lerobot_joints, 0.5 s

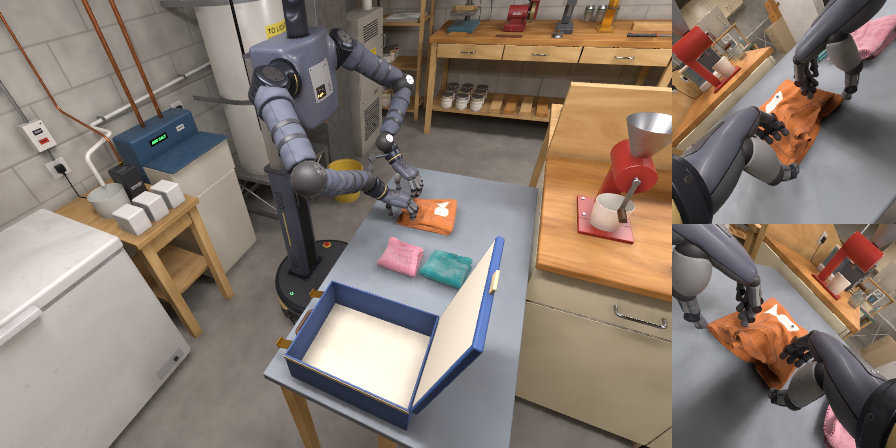R joints 58 39 -113 108 -6 -47 96, 443 -72 40, 11 13 -99, 90 41 16, 50, tips 15 14 124, 21 79 126, 4 79 126, -12 79 121, -28 81 110. L joints 49 37 -104 110 -9 -57 93, 420 52 41, 14 -12 -98, -93 33 -17, 47, tips 15 -16 124, 21 -78 126, 4 -78 126, -13 -78 122, -28 -80 109. Torso joints 821. Base. Camera 739 -1045 854, -39 66 -64, 89 45 -9
{"right_j1.pos": 58.5, "right_j2.pos": 38.6, "right_j3.pos": -112.7, "right_j4.pos": 107.5, "right_j5.pos": -6.4, "right_j6.pos": -47.1, "right_j7.pos": 95.8, "right_grip.pos": 52, "right_thumb_x.pos": 14.9, "right_thumb_y.pos": 14.3, "right_thumb_z.pos": 124.2, "right_index_x.pos": 21.2, "right_index_y.pos": 78.8, "right_index_z.pos": 125.5, "right_middle_x.pos": 3.7, "right_middle_y.pos": 79.0, "right_middle_z.pos": 125.6, "right_ring_x.pos": -12.1, "right_ring_y.pos": 79.3, "right_ring_z.pos": 121.5, "right_little_x.pos": -28.0, "right_little_y.pos": 81.3, "right_little_z.pos": 109.6, "left_j1.pos": 48.8, "left_j2.pos": 37.0, "left_j3.pos": -104.4, "left_j4.pos": 110.5, "left_j5.pos": -9.0, "left_j6.pos": -56.8, "left_j7.pos": 93.4, "left_grip.pos": 49, "left_thumb_x.pos": 14.8, "left_thumb_y.pos": -15.6, "left_thumb_z.pos": 124.4, "left_index_x.pos": 21.2, "left_index_y.pos": -77.7, "left_index_z.pos": 125.6, "left_middle_x.pos": 3.6, "left_middle_y.pos": -77.9, "left_middle_z.pos": 125.7, "left_ring_x.pos": -13.0, "left_ring_y.pos": -78.4, "left_ring_z.pos": 122.0, "left_little_x.pos": -27.5, "left_little_y.pos": -80.3, "left_little_z.pos": 109.4, "t1.pos": 821.2, "forward.pos": 0.0, "left.pos": 0.0, "turn_left.pos": 0.0}

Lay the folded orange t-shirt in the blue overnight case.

{"right_j1.pos": 55.5, "right_j2.pos": 37.2, "right_j3.pos": -112.2, "right_j4.pos": 103.3, "right_j5.pos": -9.7, "right_j6.pos": -45.2, "right_j7.pos": 97.5, "right_grip.pos": 49, "right_thumb_x.pos": 14.9, "right_thumb_y.pos": 16.3, "right_thumb_z.pos": 124.2, "right_index_x.pos": 21.2, "right_index_y.pos": 77.8, "right_index_z.pos": 125.6, "right_middle_x.pos": 3.7, "right_middle_y.pos": 78.0, "right_middle_z.pos": 125.6, "right_ring_x.pos": -12.1, "right_ring_y.pos": 77.4, "right_ring_z.pos": 121.5, "right_little_x.pos": -27.0, "right_little_y.pos": 79.8, "right_little_z.pos": 109.6, "left_j1.pos": 47.3, "left_j2.pos": 35.6, "left_j3.pos": -105.4, "left_j4.pos": 106.1, "left_j5.pos": -11.7, "left_j6.pos": -54.5, "left_j7.pos": 95.8, "left_grip.pos": 47, "left_thumb_x.pos": 14.9, "left_thumb_y.pos": -16.5, "left_thumb_z.pos": 124.4, "left_index_x.pos": 21.0, "left_index_y.pos": -77.4, "left_index_z.pos": 125.6, "left_middle_x.pos": 3.6, "left_middle_y.pos": -77.5, "left_middle_z.pos": 125.6, "left_ring_x.pos": -12.5, "left_ring_y.pos": -76.5, "left_ring_z.pos": 122.0, "left_little_x.pos": -27.5, "left_little_y.pos": -78.9, "left_little_z.pos": 109.4, "t1.pos": 822.0, "forward.pos": -0.2, "left.pos": 0.0, "turn_left.pos": 0.0}
